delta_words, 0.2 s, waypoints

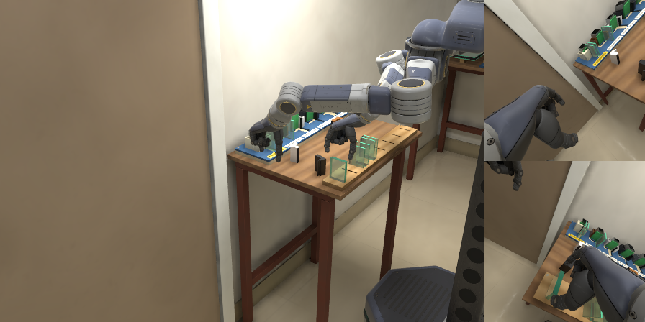R 283 763 1494, -13 98 -16, -76 1 65, 46, tips 15 5 124, 15 88 126, 7 43 74, -10 40 66, -21 39 59. L 58 700 1382, 0 100 0, 56 0 -83, 43, tips 15 -7 125, 15 -86 125, 6 -43 74, -10 -40 66, -21 -39 59. Base. Camera 880, -2 46 89, 100 3 0

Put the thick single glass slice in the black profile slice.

R right 2 down 22 close 8t501506500i501496500m500500499r500500501l500500500 L right 0 tipaway 0 open 1t500500500i499499501m500500500r500500500l500501500 B500500500
